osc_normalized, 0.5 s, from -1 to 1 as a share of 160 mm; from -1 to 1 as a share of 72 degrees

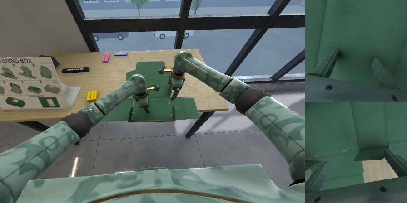R 552 -141 873, 6 9 -99, 100 0 6, 110. L 496 3 797, 0 -21 -98, -100 2 0, 70. Base. Camera 135 -4 1366, 57 -3 -82, -6 -100 0

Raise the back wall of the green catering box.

[-0.346, -0.003, 0.071, -0.001, 0.188, -0.003, -1.00, 0.000, 0.000, 0.000, 0.000, 0.000, 0.000, -0.27, 0.000, 0.000, 0.000]
